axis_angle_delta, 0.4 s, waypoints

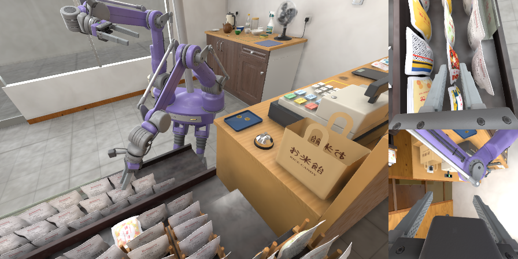R 297 -73 580, -11 94 -32, -99 -8 9, 80. L 637 -46 95, 37 -38 -85, -72 -69 0, 25. Camera 965 415 718, -74 -28 -61, -30 95 -7

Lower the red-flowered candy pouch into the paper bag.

right position: 0.0 0.0 0.0
left position: 0.9 -0.9 -2.0; rotation: -0.06 -0.99 0.14 0.1
